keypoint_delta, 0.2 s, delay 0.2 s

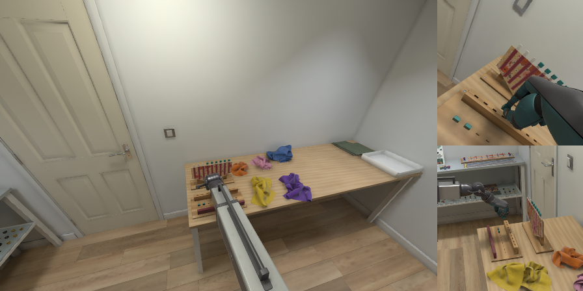R -73 759 700, -1 100 7, -23 -7 97, 0, tips 16 44 121, 16 61 122, 6 36 80, -8 29 68, -16 31 58. Base. Camera 1694, 0 51 86, 100 0 0

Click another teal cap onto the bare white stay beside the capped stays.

R485429559501501501501501501t501516494i502486496m501499495r500500496l500500500 B500500500
